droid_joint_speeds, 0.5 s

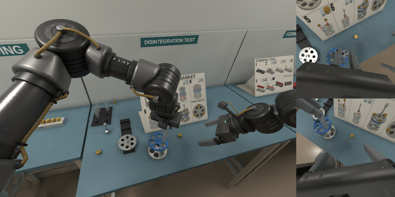R joints 97 58 -98 125 -49 0 -85, 495 -210 146, 28 55 -79, 89 -46 0, 110. L joints 114 -2 -106 105 -66 -5 -2, 509 -45 167, 38 -14 -91, -35 -94 0, 24. Torso joints 753. Base. Camera 137 7 584, 80 7 -59, 9 -100 0

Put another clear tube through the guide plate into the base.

[0.00, 0.00, 0.00, 0.00, 0.00, 0.00, 0.00, 0.00, -0.02, 0.00, -0.01, 0.01, 0.00, -0.03, 0.01, 1.00, 0.000, 0.000, 0.000, 0.000]
